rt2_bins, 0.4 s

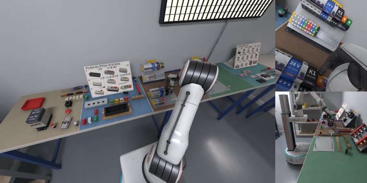R 602 -399 918, -1 6 -100, 98 -19 -2, 15, tips 18 42 176, 23 94 178, 9 64 90, -14 61 80, -31 59 72. Base. Head -19 45. Camera 19 128 1588, 67 -23 -71, -32 -95 0

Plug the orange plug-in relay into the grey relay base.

0 136 164 167 128 128 124 227 128 126 128 128 125 128 128 128 131 128 128 130 128 128 130 128 128 128 128 128
